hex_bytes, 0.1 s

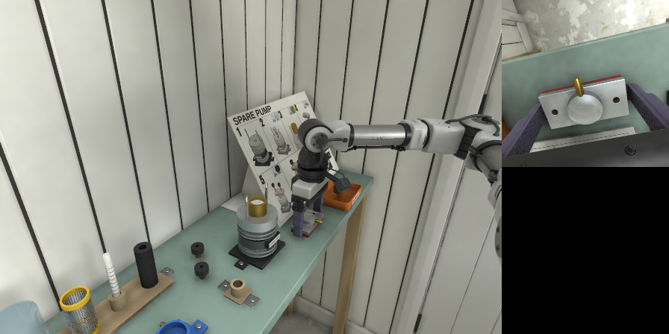R 137 429 631, 0 100 1, -57 0 -82, 104. Camera 445, -1 41 91, 100 2 0

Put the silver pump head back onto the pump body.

8008008008008008003F2
